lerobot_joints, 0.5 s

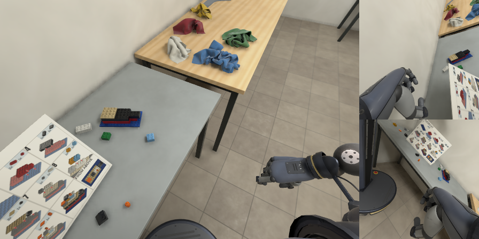R joints 35 104 -81 132 116 -27 -78, 244 -320 113, 0 0 -100, 27 96 0, 22, tips 17 21 106, 17 72 107, 6 43 74, -10 40 66, -21 39 59. L joints 95 105 -61 116 94 -86 17, 361 493 437, 0 0 -100, -100 -8 0, 23, tips 17 -21 106, 17 -73 107, 6 -44 74, -10 -40 66, -21 -39 60. Torso joints 722. Base. Camera 123 -10 666, 60 -8 -79, -13 -99 0
{"right_j1.pos": 35.3, "right_j2.pos": 104.5, "right_j3.pos": -81.0, "right_j4.pos": 131.9, "right_j5.pos": 116.3, "right_j6.pos": -27.4, "right_j7.pos": -77.9, "right_grip.pos": 23, "right_thumb_x.pos": 16.8, "right_thumb_y.pos": 20.5, "right_thumb_z.pos": 105.8, "right_index_x.pos": 17.0, "right_index_y.pos": 72.2, "right_index_z.pos": 107.3, "right_middle_x.pos": 6.3, "right_middle_y.pos": 43.3, "right_middle_z.pos": 74.1, "right_ring_x.pos": -9.8, "right_ring_y.pos": 40.2, "right_ring_z.pos": 66.1, "right_little_x.pos": -21.4, "right_little_y.pos": 39.2, "right_little_z.pos": 59.5, "left_j1.pos": 95.3, "left_j2.pos": 105.5, "left_j3.pos": -60.5, "left_j4.pos": 116.3, "left_j5.pos": 93.9, "left_j6.pos": -86.0, "left_j7.pos": 16.8, "left_grip.pos": 24, "left_thumb_x.pos": 16.7, "left_thumb_y.pos": -20.7, "left_thumb_z.pos": 106.1, "left_index_x.pos": 16.6, "left_index_y.pos": -73.0, "left_index_z.pos": 107.3, "left_middle_x.pos": 6.1, "left_middle_y.pos": -43.7, "left_middle_z.pos": 73.8, "left_ring_x.pos": -9.8, "left_ring_y.pos": -40.2, "left_ring_z.pos": 65.9, "left_little_x.pos": -21.4, "left_little_y.pos": -39.0, "left_little_z.pos": 59.7, "t1.pos": 722.3, "forward.pos": 0.0, "left.pos": 0.0, "turn_left.pos": 0.0}

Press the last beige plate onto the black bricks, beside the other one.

{"right_j1.pos": 35.2, "right_j2.pos": 104.3, "right_j3.pos": -81.0, "right_j4.pos": 131.8, "right_j5.pos": 116.1, "right_j6.pos": -27.4, "right_j7.pos": -77.8, "right_grip.pos": 24, "right_thumb_x.pos": 16.8, "right_thumb_y.pos": 20.5, "right_thumb_z.pos": 105.9, "right_index_x.pos": 17.0, "right_index_y.pos": 72.3, "right_index_z.pos": 107.4, "right_middle_x.pos": 6.3, "right_middle_y.pos": 43.8, "right_middle_z.pos": 73.6, "right_ring_x.pos": -10.0, "right_ring_y.pos": 39.9, "right_ring_z.pos": 65.9, "right_little_x.pos": -21.0, "right_little_y.pos": 39.2, "right_little_z.pos": 59.0, "left_j1.pos": 95.6, "left_j2.pos": 117.8, "left_j3.pos": -70.6, "left_j4.pos": 110.3, "left_j5.pos": 90.6, "left_j6.pos": -77.2, "left_j7.pos": 8.6, "left_grip.pos": 23, "left_thumb_x.pos": 16.7, "left_thumb_y.pos": -20.6, "left_thumb_z.pos": 106.1, "left_index_x.pos": 16.1, "left_index_y.pos": -73.2, "left_index_z.pos": 107.3, "left_middle_x.pos": 6.1, "left_middle_y.pos": -43.7, "left_middle_z.pos": 73.9, "left_ring_x.pos": -9.9, "left_ring_y.pos": -40.0, "left_ring_z.pos": 65.1, "left_little_x.pos": -21.3, "left_little_y.pos": -39.4, "left_little_z.pos": 59.3, "t1.pos": 722.9, "forward.pos": 0.0, "left.pos": 0.0, "turn_left.pos": 0.0}
